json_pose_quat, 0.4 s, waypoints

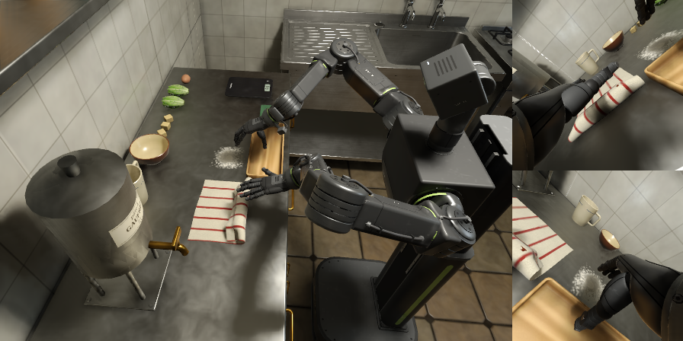R 555 -194 1002, 10 1 -99, 99 4 10, 81, tips 13 -11 103, 18 89 104, 3 90 105, -11 90 102, -24 88 86. L 487 6 967, 22 0 -98, -98 -3 -22, 51, tips 84 -61 55, 23 -120 81, 3 -128 86, -15 -118 87, -33 -101 74. Base. Camera 465 654 1759, 6 -69 -72, -100 -10 1
{"right": {"position": [0.555, -0.194, 1.002], "rotation": [0.033, 0.693, 0.719, 0.038], "gripper": 0.081, "thumb": [0.013, -0.011, 0.103], "index": [0.018, 0.089, 0.104], "middle": [0.003, 0.090, 0.105], "ring": [-0.011, 0.090, 0.102], "little": [-0.024, 0.088, 0.086]}, "left": {"position": [0.487, 0.006, 0.967], "rotation": [0.077, -0.713, 0.692, -0.076], "gripper": 0.051, "thumb": [0.084, -0.061, 0.055], "index": [0.023, -0.120, 0.081], "middle": [0.003, -0.128, 0.086], "ring": [-0.015, -0.118, 0.087], "little": [-0.033, -0.101, 0.074]}, "base": [0.000, 0.000, 0.000]}

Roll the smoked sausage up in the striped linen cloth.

{"right": {"position": [0.555, -0.194, 1.003], "rotation": [0.031, 0.694, 0.719, 0.032], "thumb": [0.012, -0.011, 0.103], "ring": [-0.011, 0.091, 0.102]}, "left": {"gripper": 0.069, "thumb": [0.097, -0.042, 0.047], "ring": [-0.015, -0.120, 0.083], "little": [-0.033, -0.102, 0.073]}, "base": [0.000, -0.001, 0.001]}
